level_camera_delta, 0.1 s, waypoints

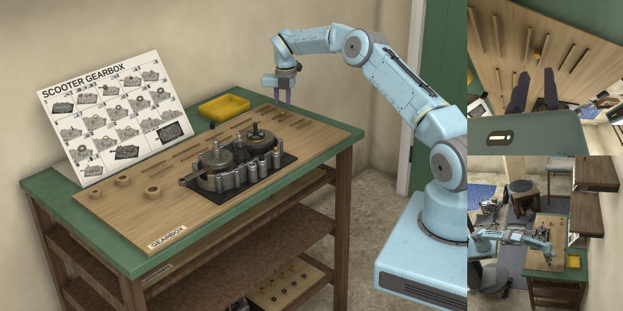R 115 767 1669, -1 100 0, 96 1 -29, 26. Camera 847, -4 50 87, 100 8 0

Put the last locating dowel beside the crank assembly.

R500505507500500500500
